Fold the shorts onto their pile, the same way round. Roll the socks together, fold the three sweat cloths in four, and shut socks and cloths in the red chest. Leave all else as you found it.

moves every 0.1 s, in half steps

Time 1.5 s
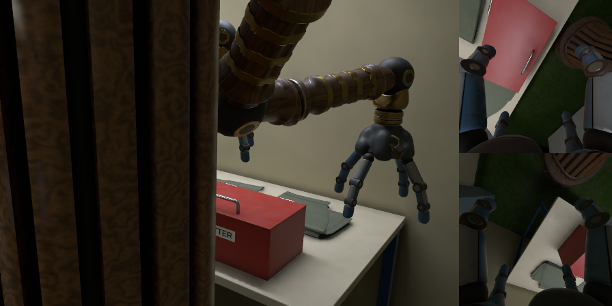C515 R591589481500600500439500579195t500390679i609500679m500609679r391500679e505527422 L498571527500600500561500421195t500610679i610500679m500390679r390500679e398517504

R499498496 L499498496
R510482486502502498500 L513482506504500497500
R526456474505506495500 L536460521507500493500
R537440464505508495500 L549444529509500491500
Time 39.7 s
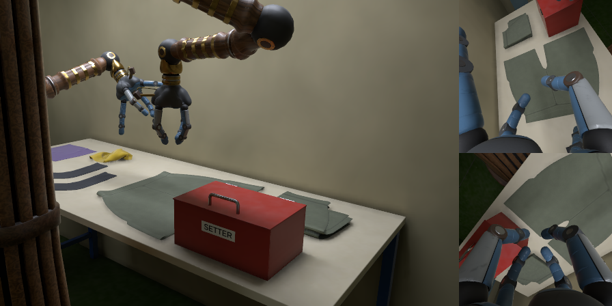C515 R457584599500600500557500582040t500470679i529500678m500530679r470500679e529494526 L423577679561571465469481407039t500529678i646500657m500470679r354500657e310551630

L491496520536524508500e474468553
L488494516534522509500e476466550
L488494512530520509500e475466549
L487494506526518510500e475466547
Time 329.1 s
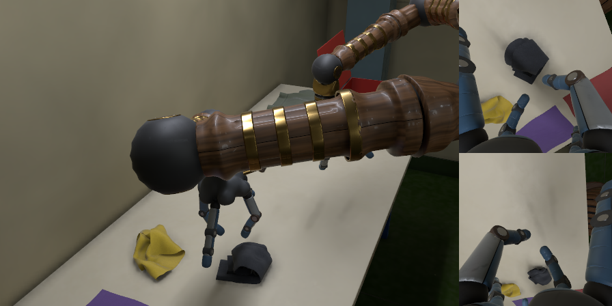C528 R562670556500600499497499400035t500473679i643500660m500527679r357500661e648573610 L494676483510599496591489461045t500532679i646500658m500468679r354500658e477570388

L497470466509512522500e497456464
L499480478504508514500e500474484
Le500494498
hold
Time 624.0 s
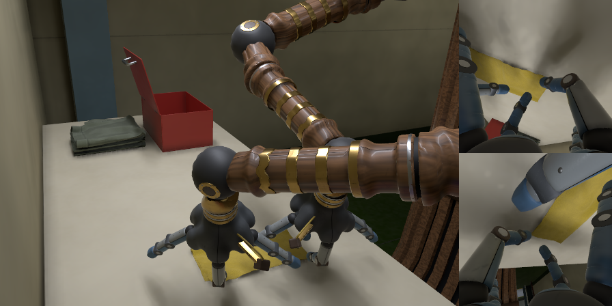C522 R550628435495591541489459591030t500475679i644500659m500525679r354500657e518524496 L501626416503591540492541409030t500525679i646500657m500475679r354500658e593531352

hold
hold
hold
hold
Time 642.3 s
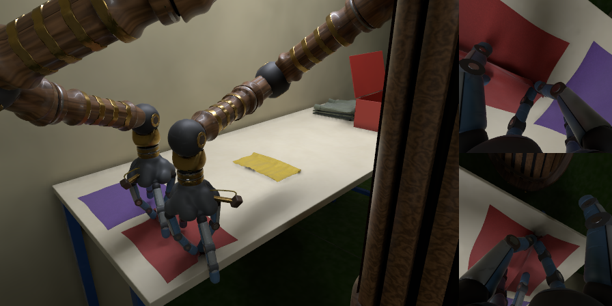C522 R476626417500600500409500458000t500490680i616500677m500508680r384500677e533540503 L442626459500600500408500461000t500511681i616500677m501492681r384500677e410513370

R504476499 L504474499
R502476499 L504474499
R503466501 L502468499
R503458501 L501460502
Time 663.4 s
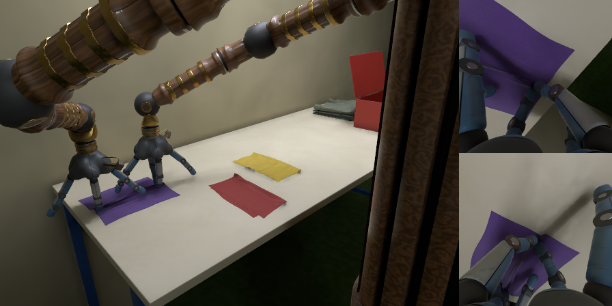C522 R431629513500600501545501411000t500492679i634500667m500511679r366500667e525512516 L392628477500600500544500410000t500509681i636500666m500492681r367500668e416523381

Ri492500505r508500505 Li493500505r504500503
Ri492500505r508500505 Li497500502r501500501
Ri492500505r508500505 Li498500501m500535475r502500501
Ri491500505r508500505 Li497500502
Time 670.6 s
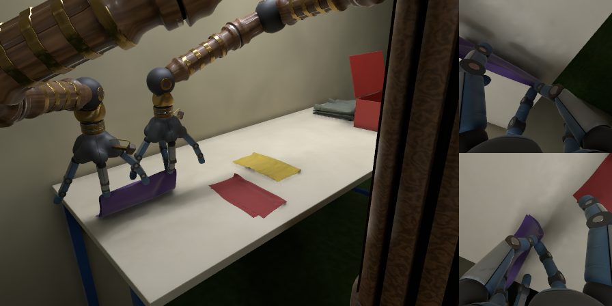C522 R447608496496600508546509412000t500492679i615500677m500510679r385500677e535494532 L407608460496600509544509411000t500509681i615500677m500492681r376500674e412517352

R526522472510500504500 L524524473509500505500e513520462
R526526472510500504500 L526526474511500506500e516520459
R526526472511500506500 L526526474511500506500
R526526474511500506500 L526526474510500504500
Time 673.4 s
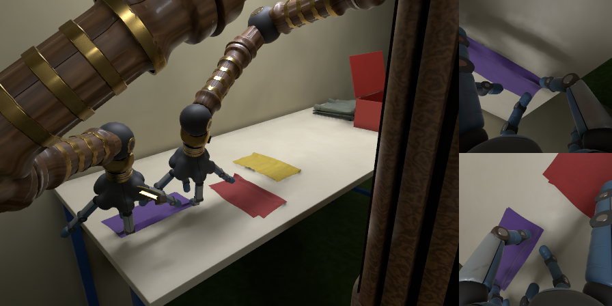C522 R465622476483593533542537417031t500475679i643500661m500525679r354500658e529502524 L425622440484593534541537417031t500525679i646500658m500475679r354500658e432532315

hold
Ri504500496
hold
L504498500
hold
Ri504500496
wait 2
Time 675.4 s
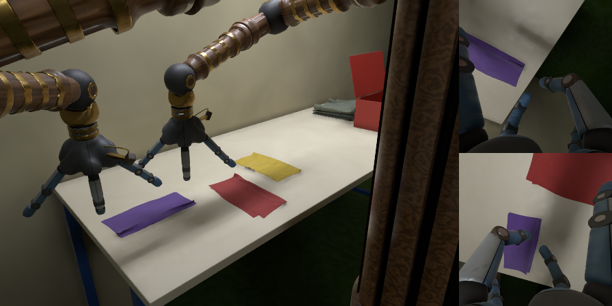C522 R464601477496599513512513402031t500475679i640500663m500525679r354500658e538496534 L417596423494599512543513411030t500525679i646500658m500475679r354500658e420505313

R488472509479524496500i503500497 L475458469481500490500
R488474509481526497500i506500494e517506510 L475458471482500492500
R484482502488530498500e499506498 L483458473488500496500
R478490494496532500500e484508487 L491460471
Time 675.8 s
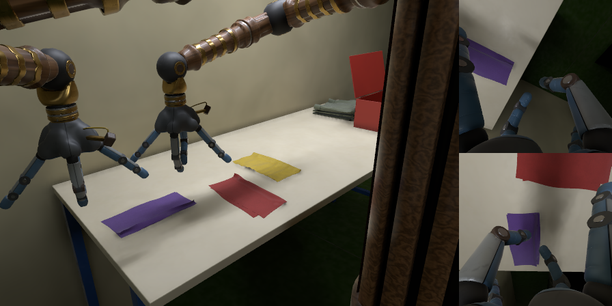C522 R460596478500600500492500400031t500475679i639500663m500525679r354500658e541497536 L411587417500600500544501410030t500525679i646500658m500475679r354500658e417495314

R475494491500534500500e481510484 L495462472
R473494491501534502500e475508480 L497462471
R474494493501532502500 L498462473
R474494495501532502500 L497460475
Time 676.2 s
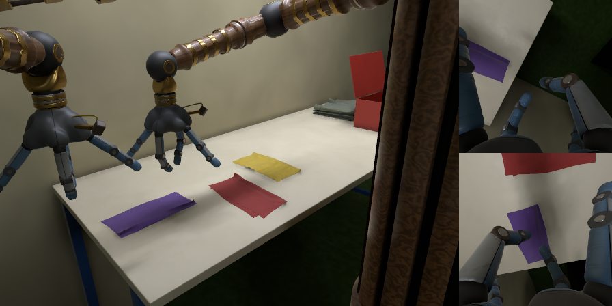C522 R454595476500600500466500406031t500475679i640500663m500525679r354500658e537498533 L410579410499600500544500410030t500525679i646500658m500475679r354500658e420490308

R474496493500534500500 L497460475e507472484
R474496493500534500500 L497462475e508472482
R473494491501532502500 L496462474e510472481
R474494493501532502500 L498462473
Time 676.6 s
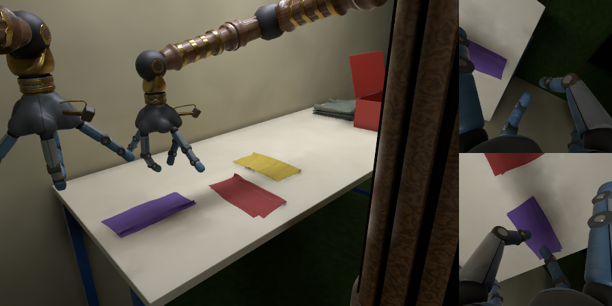C522 R447594474501600500443500418031t500475679i640500663m500525679r354500658e533500529 L408571405500600500544500410030t500525679i646500658m500475679r354500658e422483302

R474496493500534500500 L498460473
R477496492500532500500 L497462475
R488496496501518502500 L498478486
hold
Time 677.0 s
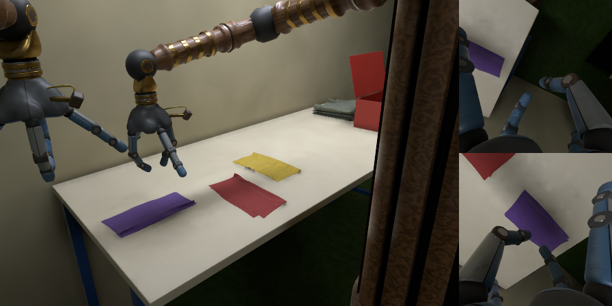C522 R442594473501600500427501432031t500475679i640500663m500525679r354500658e530501525 L407564400500600500544500410030t500525679i646500658m500475679r354500658e425479298

L503498501
hold
R502502499t500497500m500503500
R499520496t500492500m500509500e488508487 L504498499
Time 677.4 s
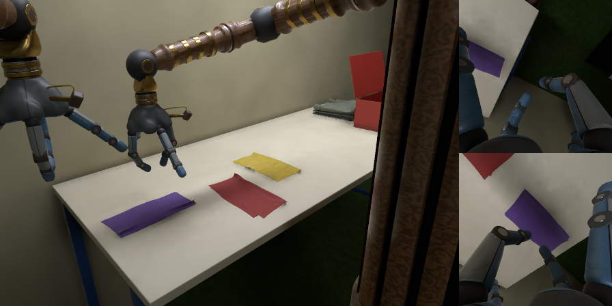C522 R442594473500600500427500432031t500474679i640500663m500525679r354500658e530501525 L407564400500600500544500410030t500525679i646500658m500475679r354500658e425479298

R495540493t500490500m500511500e485518480
R493550492e487526477
R491552493
R491552493
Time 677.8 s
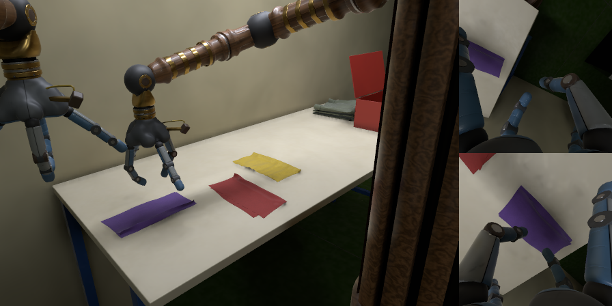C522 R439605472501600500427500431051t500465679i640500663m500535679r354500658e527506521 L407564400500600500544500410030t500525679i646500658m500475679r354500658e425479298

R493552492
R493550492
R494550491e487524473
R493550492
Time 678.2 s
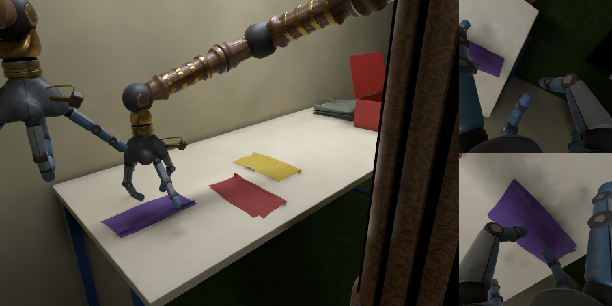C522 R437617470501600500427500431052t500464679i640500663m500536679r354500658e525513516 L407564400500600500544500410030t500525679i646500658m500475679r354500658e425479298

R493548492
R497536497
R500522500
R504516500
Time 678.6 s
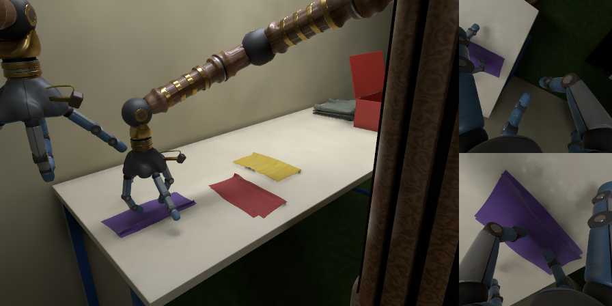C522 R435625469501600500427500431052t500464679i640500663m500536679r354500658e524517511 L407564400500600500544500410030t500525679i646500658m500475679r354500658e425479298

R504514500
R502514499
R502516499
hold
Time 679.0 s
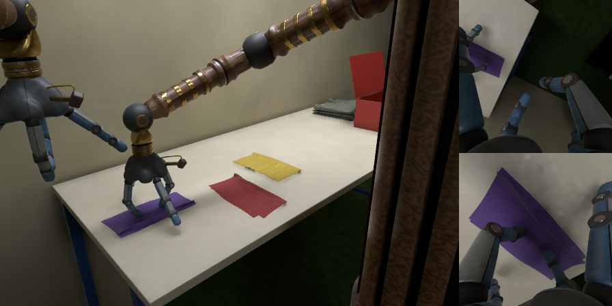C522 R435629469500600500427500431051t500465679i640500663m500536679r354500658e524520510 L407564400500600500544500410030t500525679i646500658m500475679r354500658e425479298

hold
hold
Rt500504500m500496500
hold
Rm500496500
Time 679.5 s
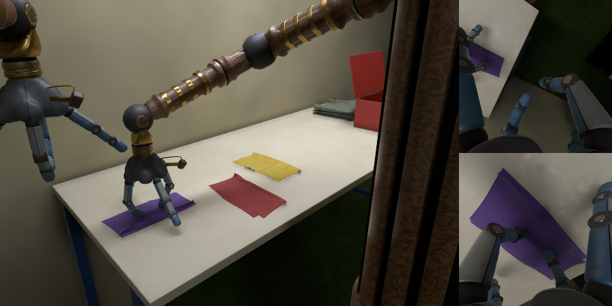C522 R436629469500600500427500431046t500468678i640500663m500533678r354500658e524520510 L407564400500600500544500410030t500525679i646500658m500475679r354500658e425479298

Rt500504500m500496500
Rm500496501
Rt500503501m500496501
Rt500503501m500496501
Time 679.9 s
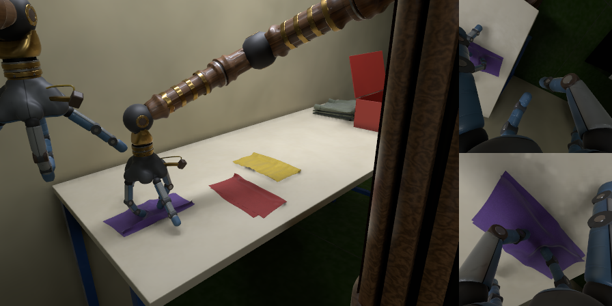C522 R435629469500600500427500431037t500472678i640500663m500529679r354500658e524520510 L407564400500600500544500410030t500525679i646500658m500475679r354500658e425479298

Rt500504500m500495500
Rt500505500m500495500
Rt500505500m500494500
Rm500495500
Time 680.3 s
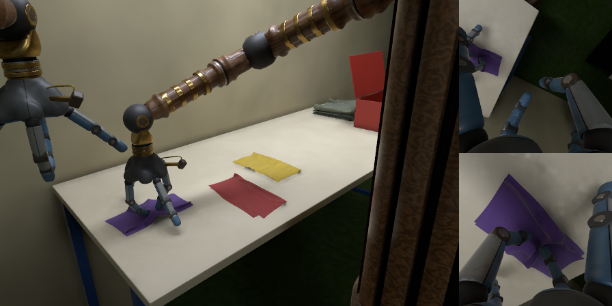C522 R435629469500600500427500431026t500477678i640500663m500523679r354500658e524520510 L407564400500600500544500410030t500525679i646500658m500475679r354500658e425479298

Rt500504500m500495500
Rt500504500m500495500
Rt500504500m500495500
Rt500504500m500495500
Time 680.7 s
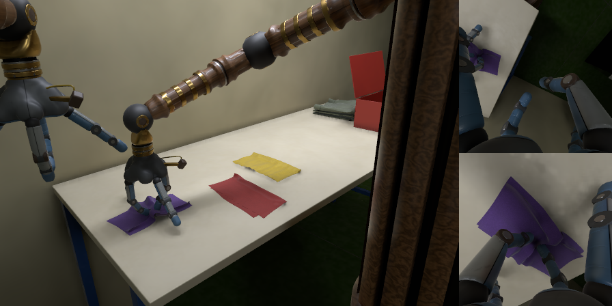C522 R435629469500600500427500431015t500482679i640500663m500517679r354500658e524520510 L407564400500600500544500410030t500525679i646500658m500475679r354500658e425479298

Rt500504500m500495500
Rt500504500m500495500
Rt500504500m500495500
Rt500504500m500495500
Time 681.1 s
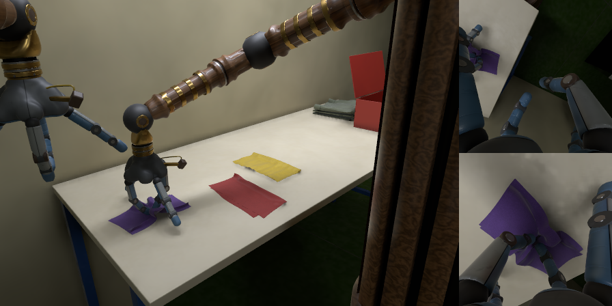C522 R435629469500600500427500431005t500487679i640500663m500511679r354500658e524520510 L407564400500600500544500410030t500525679i646500658m500475679r354500658e425479298

Rt500504500m500495500
Rt500504500m500494501
Rt500505500m500494501
Rt500505497m500492496
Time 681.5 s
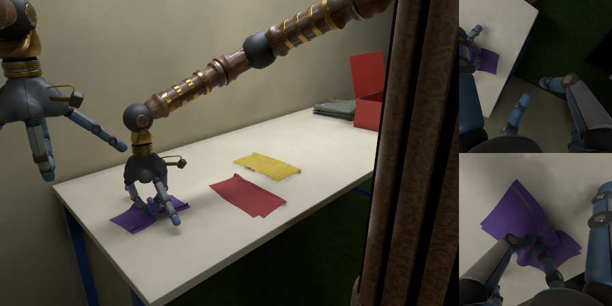C522 R435628469500600500427500431000t500488681i640500663m500507681r354500658e524519510 L407564400500600500544500410030t500525679i646500658m500475679r354500658e425479298

Rt500515491i503500498m500480487r503500503
Rt500524485i499500501m500468479r507500506
R504506500t500526484i495500504m500465477r508500507
Ri491500507r508500506
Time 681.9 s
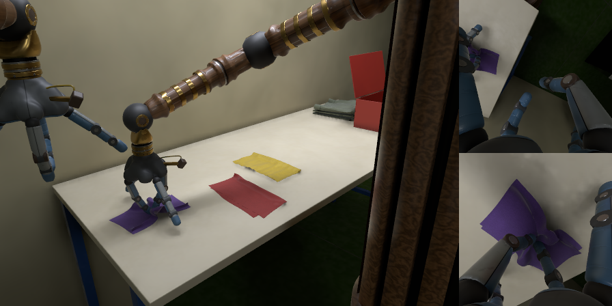C522 R435628469500600500427500431000t500487681i640500663m500506681r359500662e524519510 L407564400500600500544500410030t500525679i646500658m500475679r354500658e425479298

Ri491500506r508500506
Ri493500505m500466476r508500506
Ri496500503r508500505
Ri494500504r508500505
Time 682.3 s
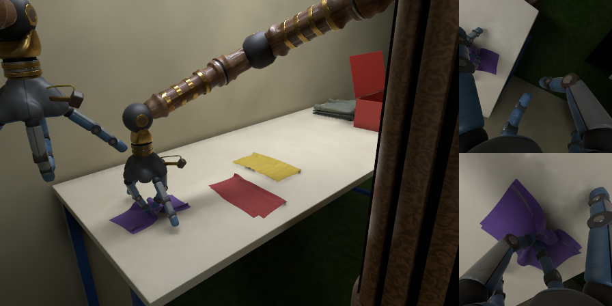C522 R435628469500600500427500431000t500487681i631500670m500505681r368500669e524519510 L407564400500600500544500410030t500525679i646500658m500475679r354500658e425479298

Ri496500502r504500502
Ri499500500r505500503
Ri499500500r506500503
Ri496500502
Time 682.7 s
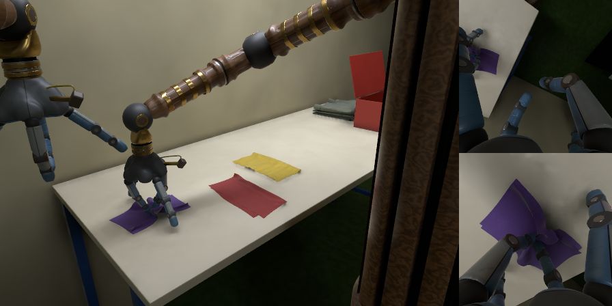C522 R435628469500600500427500431000t500487681i627500672m500505681r376500673e524519510 L407564400500600500544500410030t500525679i646500658m500475679r354500658e425479298

Ri494500503r504500502
Ri494500503r504500502
Ri495500502r504500502
Ri495500502
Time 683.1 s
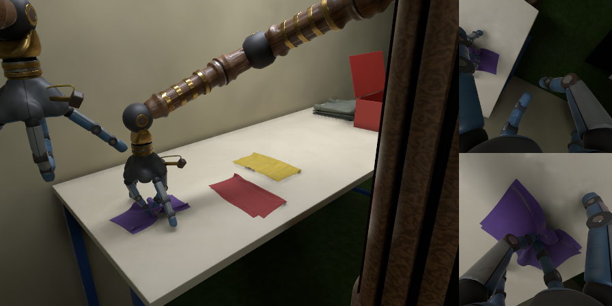C522 R435628469500600500427500431000t500487681i620500675m500505681r382500676e524519510 L407564400500600500544500410030t500525679i646500658m500475679r354500658e425479298

Ri495500502
Rr502500500
hold
Rr502500500
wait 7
R506498500
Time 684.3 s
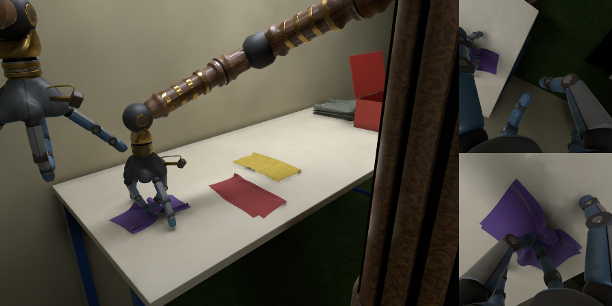C522 R435628469500600500427500431000t500487681i616500677m500505681r385500677e524519510 L407564400500600500544500410030t500525679i646500658m500475679r354500658e425479298

R506488500e496490501
R504480500
R503474501
R503474501
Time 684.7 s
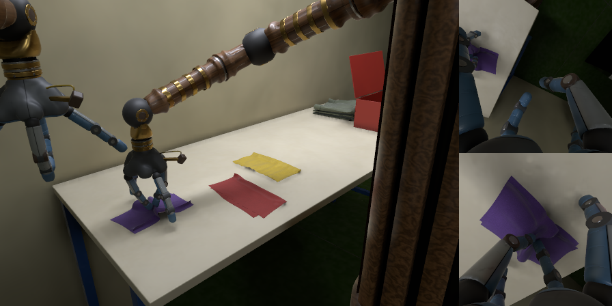C522 R436624469500600500427500432000t500487681i616500677m500505681r385500677e524517512 L407564400500600500544500410030t500525679i646500658m500475679r354500658e425479298

R502474499
R504468499
R502458499
R502454499e494476507
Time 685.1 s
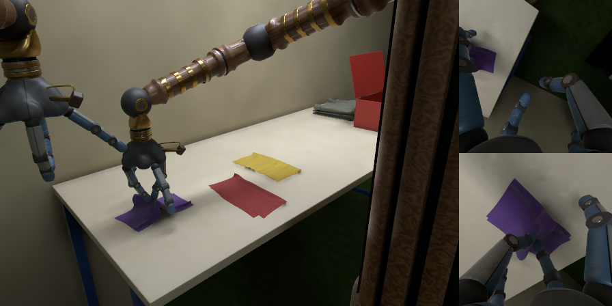C522 R435617469500600500427500431000t500487681i616500677m500505681r385500677e524514514 L407564400500600500544500410030t500525679i646500658m500475679r354500658e425479298

R503456501e494474507
R504456500e496478506
R503454501e495480504
R502456499e494480502
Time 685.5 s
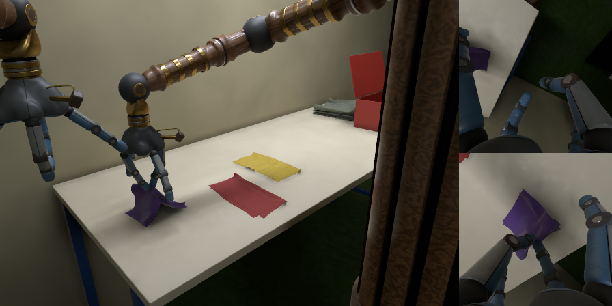C522 R436607469500600500427500431000t500487681i616500677m500505681r385500677e524508517 L407564400500600500544500410030t500525679i646500658m500475679r354500658e425479298

R502456499e494480502
R502456499e495478504
R504456499
R504456500
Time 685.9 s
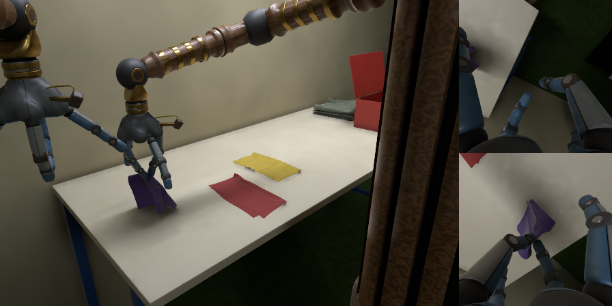C522 R436597469500600500427500431000t500487681i616500677m500505681r385500677e524503519 L407564400500600500544500410030t500525679i646500658m500475679r354500658e425479298

R503458501
R502474499
hold
hold
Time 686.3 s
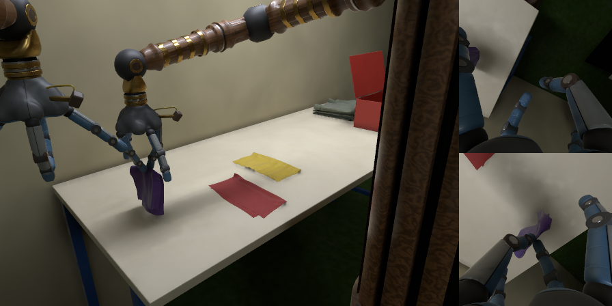C522 R435593469500600500427500431000t500487681i616500677m500505681r385500677e524501520 L407564400500600500544500410030t500525679i646500658m500475679r354500658e425479298

hold
hold
hold
hold
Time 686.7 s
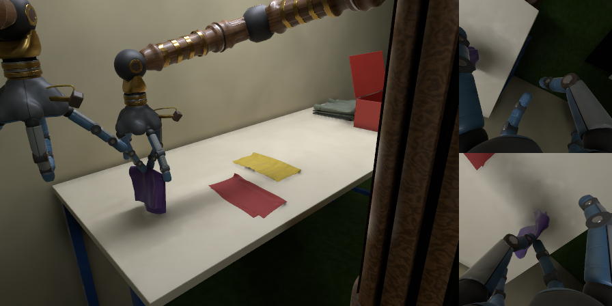C522 R435593469500600500427500431000t500487681i616500677m500505681r385500677e524501520 L407564400500600500544500410030t500525679i646500658m500475679r354500658e425479298

hold
hold
hold
hold
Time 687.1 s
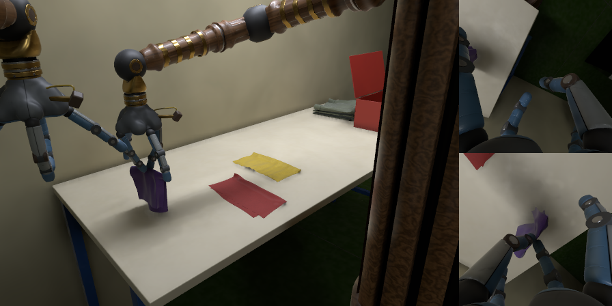C522 R435593469500600500427500431000t500487681i616500677m500505681r385500677e524501520 L407564400500600500544500410030t500525679i646500658m500475679r354500658e425479298

hold
hold
hold
hold
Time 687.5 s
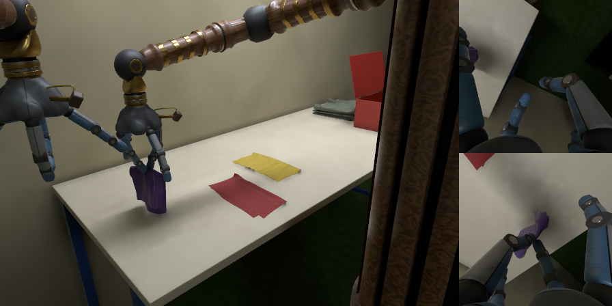C522 R435593469500600500427500431000t500487681i616500677m500505681r385500677e524501520 L407564400500600500544500410030t500525679i646500658m500475679r354500658e425479298

hold
hold
hold
hold
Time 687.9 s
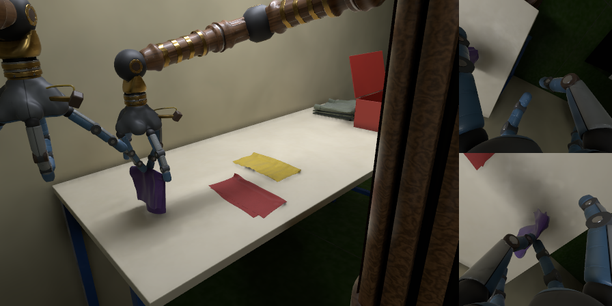C522 R435593469500600500427500431000t500487681i616500677m500505681r385500677e524501520 L407564400500600500544500410030t500525679i646500658m500475679r354500658e425479298

hold
hold
L500504504500514500500
L495508509500530500500
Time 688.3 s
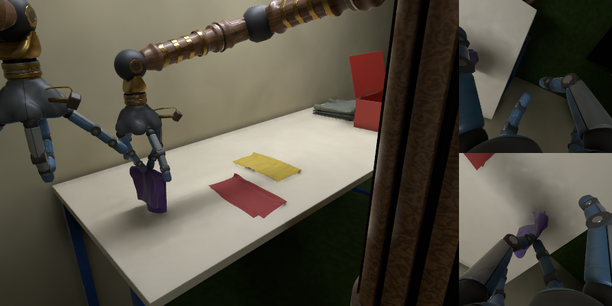C522 R436593469500600500427500431000t500487681i616500677m500505681r385500677e524501520 L407565400500600500537500407030t500525679i646500658m500475679r354500658e425479298

L493510509500534500500
L495510509500534500500
L496510510500534500500e489498515
L496510510500534500500
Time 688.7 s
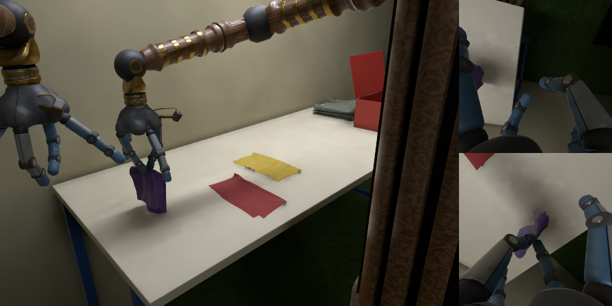C522 R435593469500600500427500431000t500487681i616500677m500505681r385500677e524501520 L405568403500600500511500401030t500525679i646500658m500475679r354500658e423480301

L495510509500534500500
L495512509501534502500
L495512509501532502500
L495510509500532500500
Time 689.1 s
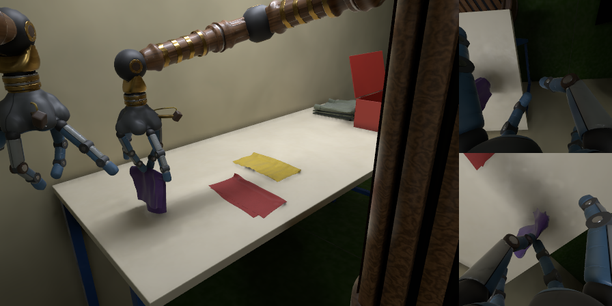C522 R435593469500600500427500431000t500487681i616500677m500505681r385500677e524501520 L403571405500600500485500401030t500525679i646500658m500475679r354500658e421480303

L495510509500534500500
L495510509501534502500e490500519
L495510509501534502500e490500519
L496510510501532502500e492504512
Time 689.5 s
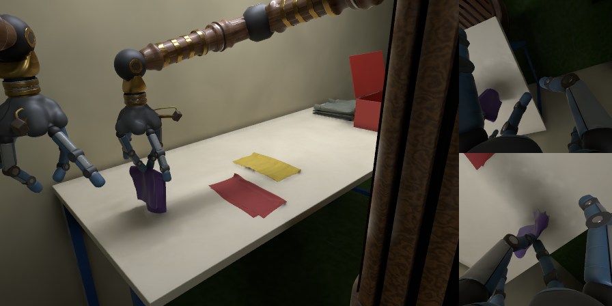C522 R435593469500600500427500431000t500487681i616500677m500505681r385500677e524500520 L401573407500600500459500409030t500525679i646500658m500475679r354500658e420480306

L496514510506532500500e499518503
R503496501 L494518511513532499500e506524493
L494520511516532498500e510526487
L496520510516534498500
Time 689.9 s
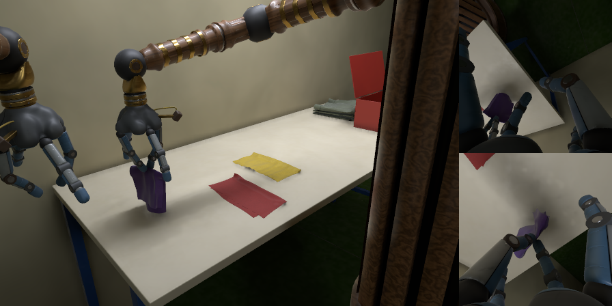C522 R435593469500600500427500431000t500487681i616500677m500505681r385500677e524500520 L399578410503600509437509423030t500525679i646500658m500475679r354500658e421484305

L496520510516534498500
L496522510516532498500
L494520513516532498500
L494520513514532498500
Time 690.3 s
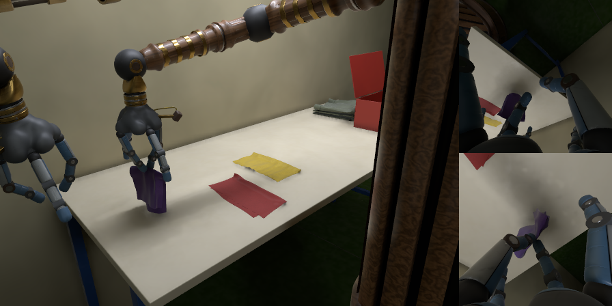C522 R435593469500600500427500431000t500487681i616500677m500505681r385500677e524500520 L398583413509598519420518443030t500525679i646500658m500475679r354500658e423491302

L494520511515532500500
L496520510516532498500
L494520511516532498500e504534505
L496518512514530498500e500530511
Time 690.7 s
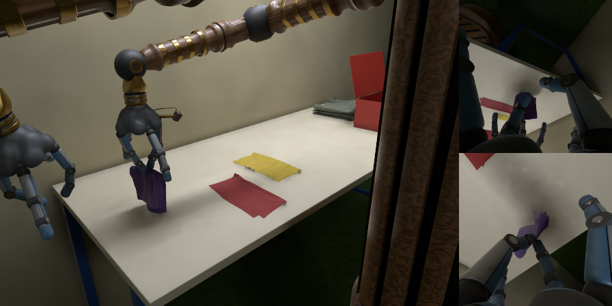C522 R435593469500600500427500431000t500487681i616500677m500505681r385500677e524500520 L396588416516595527409525468030t500525679i646500658m500475679r354500658e425498302

L499510507508518499500e497516510
hold
L504498499501500502500
hold
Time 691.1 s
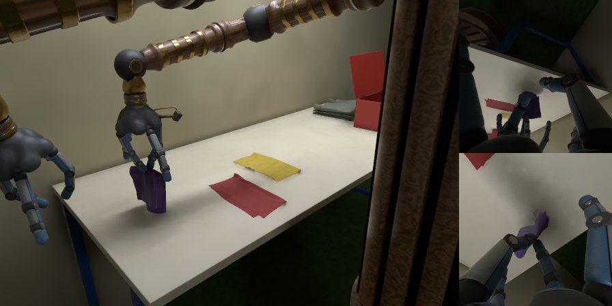C522 R435593469500600500427500431000t500487681i616500677m500505681r385500677e524500520 L396589416518594529407526473030t500525679i646500658m500475679r354500658e425500302

hold
hold
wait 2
L503496501
hold
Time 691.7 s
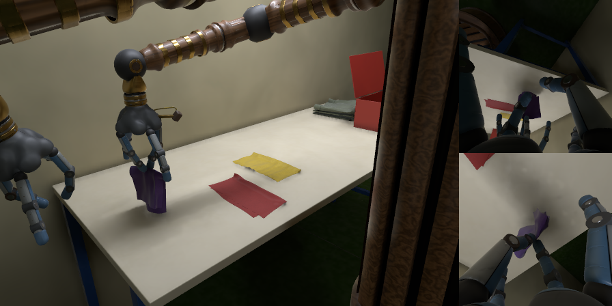C522 R435593469500600500427500431000t500487681i616500677m500505681r385500677e524500520 L396589416518594529407526473030t500525679i646500658m500475679r354500658e425500302

B500498500
B500494500
B500489500
B500484500
